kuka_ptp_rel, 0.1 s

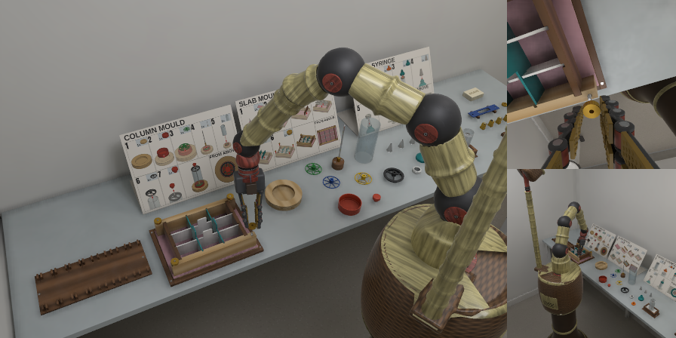R joints -9 32 34 81 17 44 -143, 567 143 136, -22 17 -96, -65 -76 2, 23. Torso joints 423. Base. Camera -61 899 1317, 46 -56 -69, -77 -64 0

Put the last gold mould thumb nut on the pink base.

PTP_REL {A1 0.06, A2 0.07, A3 0.07, A4 -0.02, A5 0.06, A6 -0.11, A7 -0.13}
GRIP(0.0)
